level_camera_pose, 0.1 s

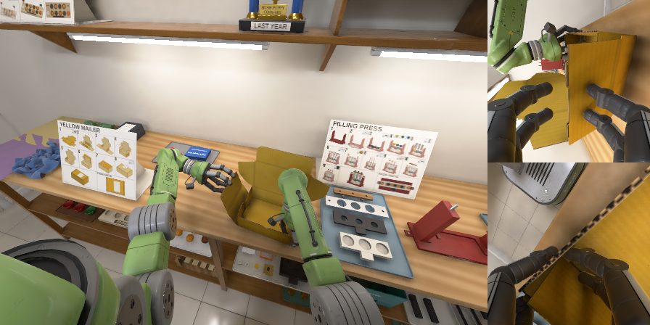R 179 652 319, 13 97 -20, -37 24 90, 5, tips 19 -19 145, 18 1 142, -18 19 145, -18 -10 144. L -57 532 476, 93 26 -28, -23 96 13, 40, tips 19 28 147, 18 -28 147, -18 -28 147, -18 28 147. Base. Camera 678, 0 67 75, 100 0 0
R545663330513597480463524590005t500500500i500500500m500500500r500500500 L486633369593526472477596513040t500500500i500500500m500500500r500500500 B500500500

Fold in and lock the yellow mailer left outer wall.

R545663330514597478463525589000t499525488i502465470m503476490r503530480 L493630367595511472491599507039t500499500r500499500
